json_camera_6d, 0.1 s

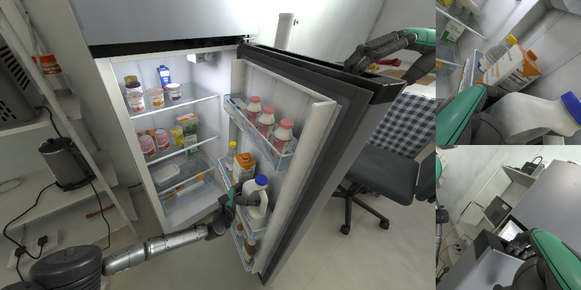R 286 -114 328, -57 59 57, -81 -53 -26, 56, tips 15 11 124, 21 82 125, 4 82 125, -13 82 122, -27 85 109. L 137 186 655, 94 -4 34, 32 46 -83, 80, tips 15 1 124, 21 -94 126, 4 -94 125, -13 -95 122, -28 -96 107. Base. Head 0 24. Camera 614, 0 -79 -61
{"right": {"position": [0.286, -0.114, 0.328], "rotation": [-0.149, 0.609, -0.779, -0.809, -0.528, -0.258], "gripper": 0.056, "thumb": [0.015, 0.011, 0.124], "index": [0.021, 0.082, 0.125], "middle": [0.004, 0.082, 0.125], "ring": [-0.013, 0.082, 0.122], "little": [-0.027, 0.085, 0.109]}, "left": {"position": [0.137, 0.186, 0.655], "rotation": [0.121, -0.885, -0.449, 0.320, 0.463, -0.827], "gripper": 0.080, "thumb": [0.015, 0.001, 0.124], "index": [0.021, -0.094, 0.126], "middle": [0.004, -0.094, 0.125], "ring": [-0.013, -0.095, 0.122], "little": [-0.028, -0.096, 0.107]}, "base": [0.000, 0.000, 0.000], "head": [0.001, 0.417]}

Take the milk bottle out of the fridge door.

{"right": {"position": [0.286, -0.114, 0.328], "rotation": [-0.149, 0.609, -0.779, -0.809, -0.528, -0.259], "gripper": 0.056, "thumb": [0.015, 0.012, 0.124], "index": [0.021, 0.082, 0.126], "middle": [0.004, 0.083, 0.125], "ring": [-0.013, 0.082, 0.122], "little": [-0.027, 0.085, 0.109]}, "left": {"position": [0.146, 0.185, 0.658], "rotation": [0.122, -0.886, -0.448, 0.322, 0.463, -0.826], "gripper": 0.080, "thumb": [0.015, 0.001, 0.124], "index": [0.021, -0.094, 0.125], "middle": [0.004, -0.094, 0.125], "ring": [-0.012, -0.095, 0.122], "little": [-0.028, -0.095, 0.107]}, "base": [0.000, 0.000, 0.000], "head": [0.000, 0.417]}
